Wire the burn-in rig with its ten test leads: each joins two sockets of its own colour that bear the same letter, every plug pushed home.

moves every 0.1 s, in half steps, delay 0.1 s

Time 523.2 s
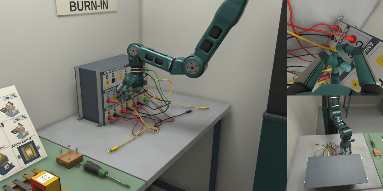C520 R476622564450583525435446554019t500530606i510506650m490506650e553574533

hold
R498500501
R498500501
R498498501
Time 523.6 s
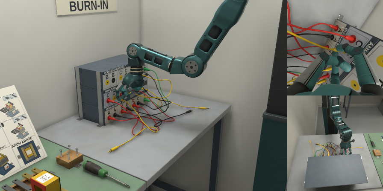C520 R475622564450583525435446554019t500530606i510506650m490506650e552574533

R498500501
R498500501
R498500501
hold
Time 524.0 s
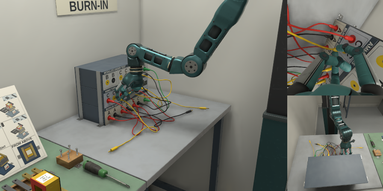C520 R474622564450583525435446554019t500530606i510506650m490506650e551574534

hold
R499500503
hold
hold
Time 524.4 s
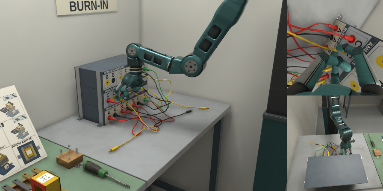C520 R474622565450583525435446554019t500529606i510506650m490506650e551573534

R498498501
hold
hold
R497500504
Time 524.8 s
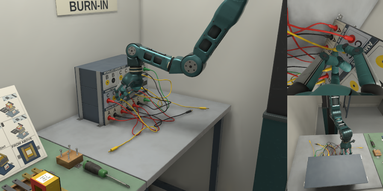C520 R474622565451583525435446554019t500530606i510506650m490506650e551573534

R494500505
R492500506
R490500507
R488500508
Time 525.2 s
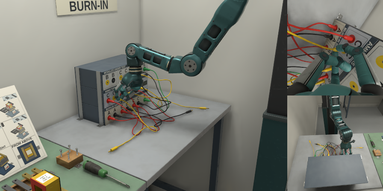C520 R474622565451584525435446554019t500529606i510506650m490506650e550573534

R489500510
R490500507
R496502502
hold
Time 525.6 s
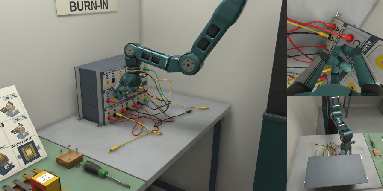C520 R472622566451583525435446554012t500530606i505503647m495503647e549572535

hold
hold
hold
hold
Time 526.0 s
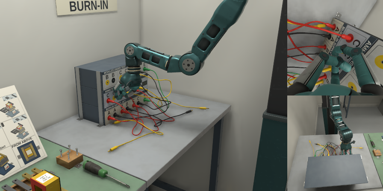C520 R472622566450583525435446554012t500530606i505503647m495503647e549572535

R526496480510500511500
R556494461521500519500
R571496446526504521500
R571500442526508521500
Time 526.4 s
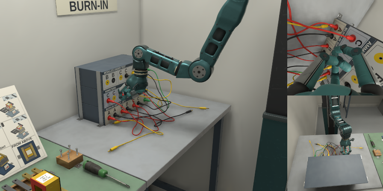C520 R479621561444576533441435548011t500529606i505503647m495503647e559578529

R562508444523516515500
R552512447519522511500
R547516443514526506500
R549518437509530504500
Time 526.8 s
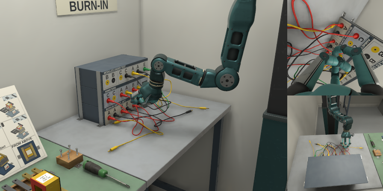C520 R493622549442563552454422543012t500530606i505503647m495503647e580583519

R552522434503532501500
R551526432497534499500
R546530435494534496500
R541536439493532495500
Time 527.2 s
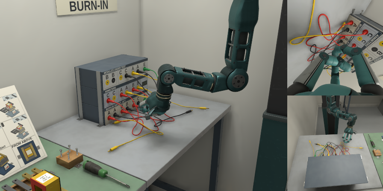C520 R504627535457561566466421551012t500529606i505503647m495503647e588584517

R537538445490532494500
R532538453487528496500
R520524472489518496500
hold
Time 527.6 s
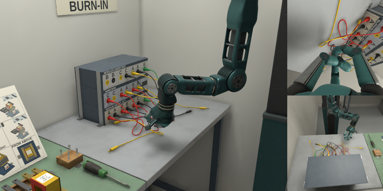C520 R512635524474567569476426563012t500530606i505503647m495503647e586584517

hold
hold
R506508517495486498500
R513518531488474495500
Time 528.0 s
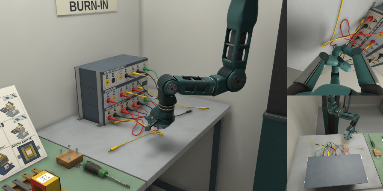C520 R512636524474569568476428564012t500530606i505503647m495503647e585584516

R517520534486472494500
R517520529487472493500
R515524526487472491500
R512526523488472490500
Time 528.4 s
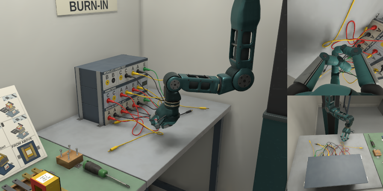C520 R516640530465577554458436564011t500529606i505503647m495503647e593583518

R510526520488470490500
R511528517488472490500
R508528512493484495500
R503526505
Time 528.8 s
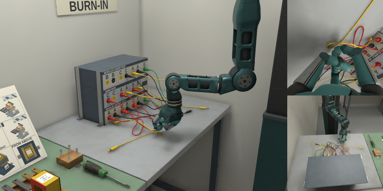C520 R518647534461584539441445559012t500530606i505503647m495503647e596583517

R501520502
R503512496
R518506487500504500500
R535502476499506498500
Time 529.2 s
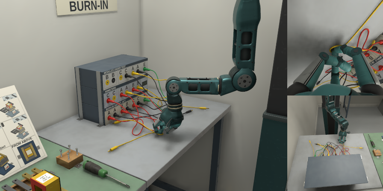C520 R519651534461584538441445559011t500529606i505503647m495503647e596583517

R541500470499510498500
R539500467500516500500
R531500464500524500500
R527500464500532500500
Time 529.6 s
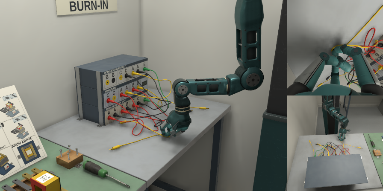C520 R527651527466584542447445565012t500530606i505503647m495503647e602582518

R519500466500534500500
R512500467500534500500
R509500469500536500500
R506500468498536501500
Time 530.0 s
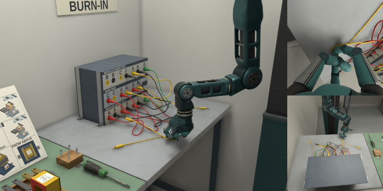C520 R532651520478584550465445576012t500530606i505503647m495503647e602582521

R503500470498536501500
R499500471499534498500
R495500469499534498500
R493500468500536500500
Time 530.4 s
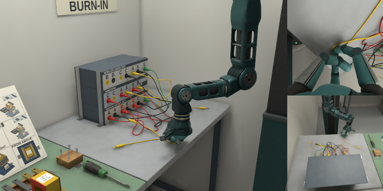C520 R532651513492584554487445583011t500529606i505503647m495503647e597583521

R491500464500536500500
R487500462498534501500
R481500458498528501500
R478500455498522501500
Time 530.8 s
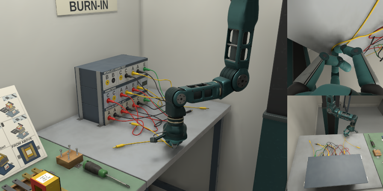C520 R530651505506584554509445583012t500530606i505503647m494503647e588584518

R478500455498518501500
R476500456497516499500
R474500457496514500500
R474500457496510502500
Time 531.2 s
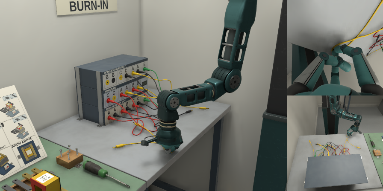C520 R525651495513584552520446582011t500529606i505503647m495503647e579583512

R474500457496506502500
R474500457496504502500
R474500457
R472500458496500500500
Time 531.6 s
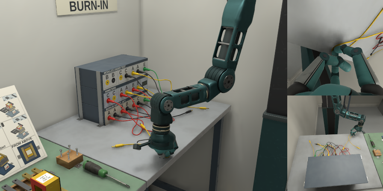C520 R520651486515586550525448582012t500530606i505503647m494503647e571581507

R472500458494498501500
R473500460496496502500
R473500460496492502500
R473500460494492501500
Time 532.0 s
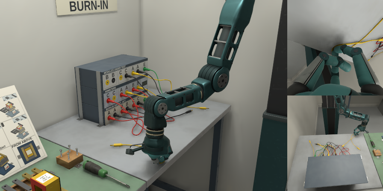C520 R514650476513587548523451584012t500530606i505503647m495503647e564578501

R472500458494490501500
R474500462495488503500
R484500477496492502500
hold
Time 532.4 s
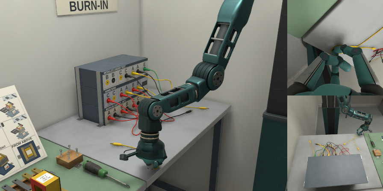C520 R508650468509589545517454587011t500529606i505503647m494503647e558575495

hold
hold
hold
R503492510
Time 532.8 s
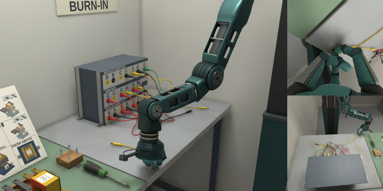C520 R508650468509589545517454587012t500530606i505503647m495503647e557575495

R503482519
R503464523502500499500
R504450530506500499500
R501452551511498499500
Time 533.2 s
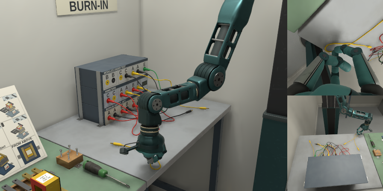C520 R508645472509589545516454587011t500529606i505503647m495503647e560576498

R500464576516494496500
R497476589516492496500
R497486593514492497500
R498494595508492498500
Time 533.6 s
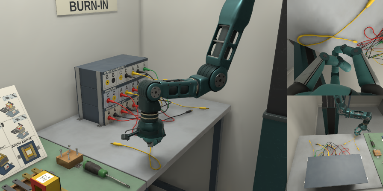C520 R508637488508584554512445583012t500530606i505503647m495503647e563578503

R501502596504492500500
R505512594502494499500
R505520591502496499500
R505530589502496499500
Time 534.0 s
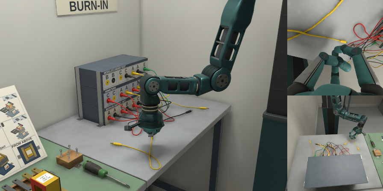C520 R508639509506582557507443582012t500530606i505503647m495503647e569581511

R505534580501496502500
R504522547501496502500
R503506514
hold
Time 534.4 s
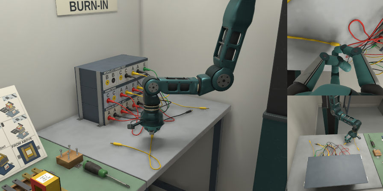C520 R509644523504582557505443582011t500529606i505503647m495503647e573582515

hold
hold
hold
Ri512507506m488507506
hold
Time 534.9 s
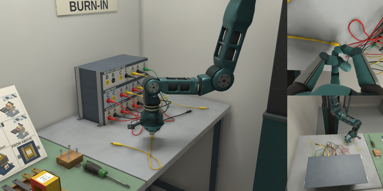C520 R509644523503582557505443582012t500530606i505503647m495503647e573582515

R500500500
hold
hold
hold
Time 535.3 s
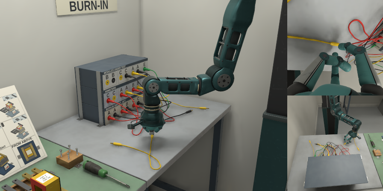C520 R509644523503582557505443582029t500529606i517510653m483510653e573582515

hold
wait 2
R498516501500502500500
R499532503500504500500
R499530503500504500500
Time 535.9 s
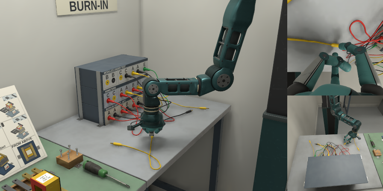C520 R509646523504582557506443582030t500530606i517510653m483510653e573582515

R500520500
R500510500
R500504500
hold
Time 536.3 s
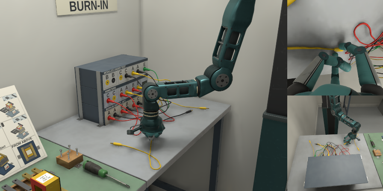C520 R509650523505582557507443582030t500530606i517510653m483510653e572582515

hold
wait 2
Ri482490493m518490493
Ri478487486m522487486
Ri478488485m522488485
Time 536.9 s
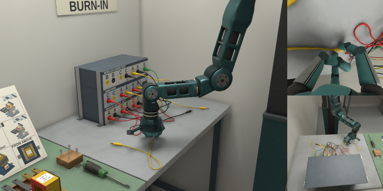C520 R509650523505582557507443582024t500529606i513508652m486508652e572582515

Ri479488484m521488484
hold
hold
hold
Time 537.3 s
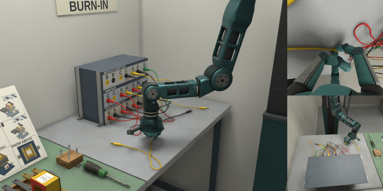C520 R509650523505582557507443582019t500529606i510506650m489506650e572582515

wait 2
R500492500
R502484504
R508480525506494499500
R513478547513488498500
